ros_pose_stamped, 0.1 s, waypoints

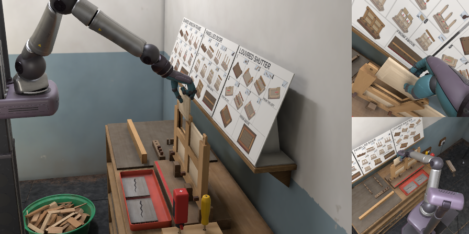R 635 -216 1144, 15 -1 -99, 99 -1 15, 10, tips 16 37 124, 22 61 124, 4 61 123, -10 40 66, -22 39 59. Camera 156 -1708 1653, 27 90 -35, 96 -28 3
pose: {position: {x: 0.6348, y: -0.2158, z: 1.1443}, orientation: {x: 0.707, y: 0.703, z: 0.048, w: 0.057}}
gripper: {position: 0.0096}
thumb: {thumb_x: 0.0158, thumb_y: 0.0366, thumb_z: 0.1240}
index: {index_x: 0.0217, index_y: 0.0613, index_z: 0.1240}
middle: {middle_x: 0.0038, middle_y: 0.0610, middle_z: 0.1226}
ring: {ring_x: -0.0097, ring_y: 0.0399, ring_z: 0.0658}
little: {little_x: -0.0217, little_y: 0.0391, little_z: 0.0595}

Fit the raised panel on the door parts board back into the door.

pose: {position: {x: 0.6353, y: -0.2156, z: 1.0880}, orientation: {x: 0.707, y: 0.703, z: 0.048, w: 0.056}}
gripper: {position: 0.0000}
thumb: {thumb_x: 0.0167, thumb_y: 0.0510, thumb_z: 0.1189}
index: {index_x: 0.0212, index_y: 0.0547, index_z: 0.1220}
middle: {middle_x: 0.0042, middle_y: 0.0551, middle_z: 0.1199}
ring: {ring_x: -0.0097, ring_y: 0.0399, ring_z: 0.0660}
little: {little_x: -0.0213, little_y: 0.0391, little_z: 0.0591}
